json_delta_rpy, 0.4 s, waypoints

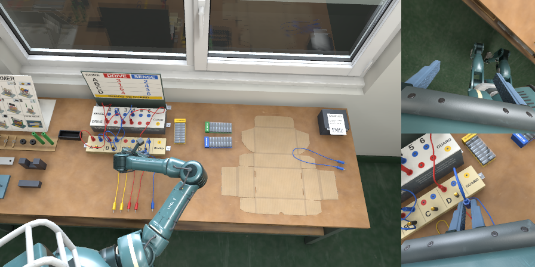R 489 -326 873, 39 -42 -82, -69 -73 5, 13. L 225 271 1116, 0 0 -100, 0 -100 0, 110. Base. Camera -117 -360 2196, 42 -16 -89, -34 -94 1

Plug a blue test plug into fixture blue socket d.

{"right": {"position": {"x": 69.8, "y": -23.7, "z": -14.3}, "rotation": {"roll": -6.9, "pitch": -11.3, "yaw": -2.6}, "grip": 0.00}, "left": {"position": {"x": 0.2, "y": 0.0, "z": -0.2}}, "base": {"forward": -0.2, "left": 0.1, "turn_left": 0.0}}
